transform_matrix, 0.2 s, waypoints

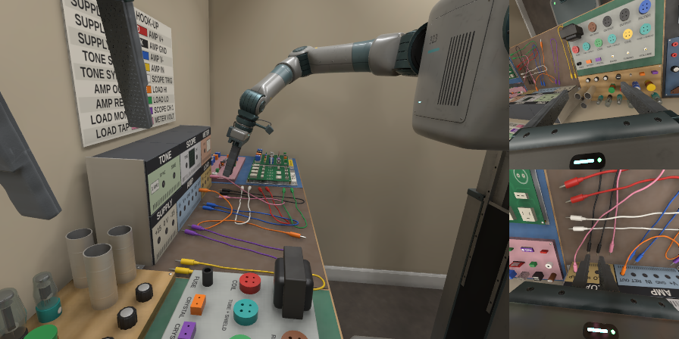R 621 -317 84, 32 -3 -95, 10 100 0, 21. L 617 384 314, 3 -33 -94, 9 94 -33, 128. Base. Camera 463 610 367, 6 -96 -28, -100 -8 3
right matrix: -0.943 0.097 0.317 0.621 0.093 0.995 -0.027 -0.317 -0.319 0.004 -0.948 0.084; gripper: 0.021
left matrix: -0.996 0.086 0.026 0.617 0.073 0.941 -0.330 0.384 -0.052 -0.327 -0.944 0.314; gripper: 0.128
base: 0.000 0.000 0.000

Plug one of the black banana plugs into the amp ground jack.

right matrix: -0.943 0.111 0.312 0.610 0.106 0.994 -0.032 -0.301 -0.314 0.003 -0.949 0.084
left matrix: -0.996 0.087 0.017 0.616 0.076 0.940 -0.332 0.384 -0.045 -0.329 -0.943 0.314
base: 0.000 0.000 0.001
